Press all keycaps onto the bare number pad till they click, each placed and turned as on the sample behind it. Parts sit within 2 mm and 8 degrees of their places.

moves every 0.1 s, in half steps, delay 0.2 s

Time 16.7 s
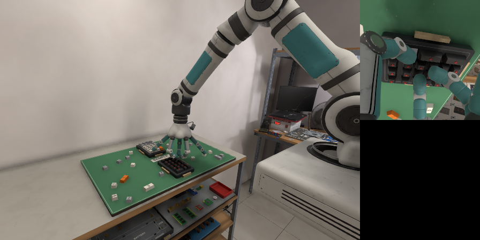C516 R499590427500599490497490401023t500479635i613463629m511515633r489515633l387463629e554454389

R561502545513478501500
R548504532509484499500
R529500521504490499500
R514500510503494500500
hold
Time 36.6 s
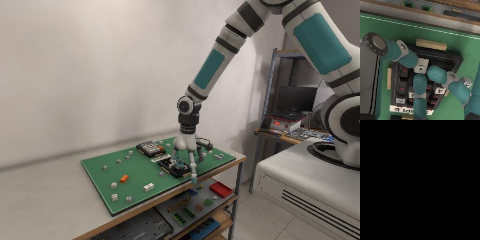C516 R505593411500600500400500506020t500482633i602467637m511514633r490515633l397467637e556448379

R476494500501500522500i505498496l495498496
R482502503502500516500l497499497
R496508501i502500498
R503512500m500500499l499500499
R503514500l496499497
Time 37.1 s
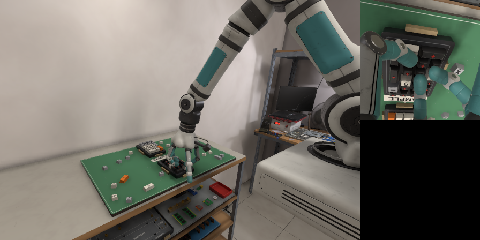C516 R500591412488599501401488506022t500481633i612463630m511515633r489515633l388464630e558447379

Rt500498502l496499496
Rt500497504l498499498
Rt500496505
hold
Rt500495506
R502492499
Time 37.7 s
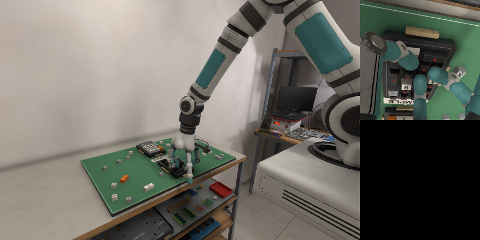C516 R500593412488599501401488506020t500483629i613464629m511515632r489515633l387463629e557448379

R499480498t500494507
R491482494
R476488487500498500500t500500499
R451490476500496497500t500503497
R429490465499494496500
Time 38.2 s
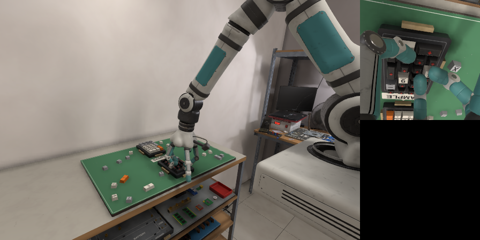C516 R498590411488599501401488506024t500478636i613464629m511515632r489515633l387463629e558447378

R414490458499494496500t500502498
R404490455499494496500
R402492455499492496500
R402496455501492494500
R403502453501494494500
